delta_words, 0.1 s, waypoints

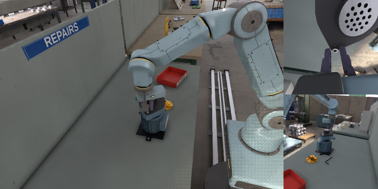R -13 461 512, 0 100 -1, 97 0 25, 20. Camera 648, -3 61 79, 100 6 0

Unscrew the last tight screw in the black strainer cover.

R right 1 down 1 away 8 cw 51 tipright 1
